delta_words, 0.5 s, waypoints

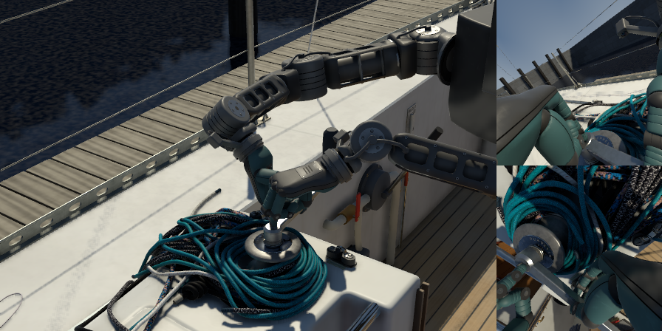R 85 718 1209, 80 5 -59, -5 100 1, 7, tips 15 37 123, 21 60 125, 4 58 124, -13 56 121. L 32 710 1123, -37 93 -4, 87 36 33, 0, tips 21 -43 80, 18 -45 124, 6 -44 74, -10 -40 66. Base. Camera 1056, -1 47 88, 100 2 0

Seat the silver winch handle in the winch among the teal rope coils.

R up 1 tipaway 0 close 7t504543472i498468482m501485492r501495498 L up 37 tipright 2t500499500i499494502m500500500r500500501
